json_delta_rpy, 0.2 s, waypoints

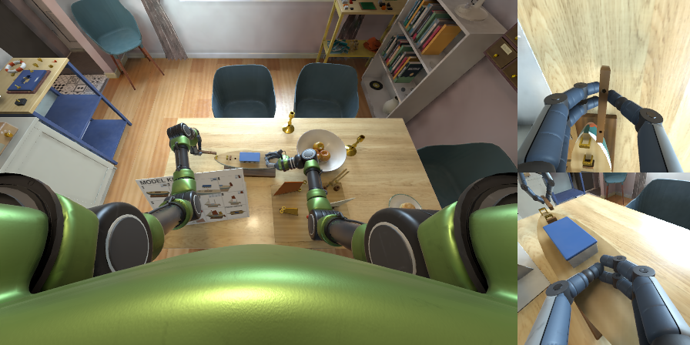R 556 -49 893, 55 67 -49, 77 -64 0, 0, tips 0 -8 144, 12 4 146, -12 -1 141. L 603 340 886, -9 1 -100, 99 -14 -9, 6, tips 0 11 145, 12 -12 146, -12 -12 146. Base. Head 0 66. Camera 91 3 1732, 41 0 -91, 0 -100 0

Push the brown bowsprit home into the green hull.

{"right": {"position": {"x": -2.4, "y": -3.2, "z": -9.3}, "rotation": {"roll": -0.6, "pitch": 0.8, "yaw": -0.2}, "thumb": {"thumb_x": 0.0, "thumb_y": 1.7, "thumb_z": -0.3}, "index": {"index_x": 0.0, "index_y": 0.2, "index_z": -0.2}, "middle": {"middle_x": 0.0, "middle_y": 9.6, "middle_z": 4.7}}, "left": {"position": {"x": -3.1, "y": -0.1, "z": 0.0}, "rotation": {"roll": -0.1, "pitch": 0.1, "yaw": 0.5}, "grip": 0.00, "thumb": {"thumb_x": 0.0, "thumb_y": -30.5, "thumb_z": -18.7}, "index": {"index_x": 0.0, "index_y": 26.0, "index_z": -13.9}, "middle": {"middle_x": 0.0, "middle_y": 25.6, "middle_z": -13.5}}, "base": {"forward": -0.1, "left": -0.1, "turn_left": 0.0}}
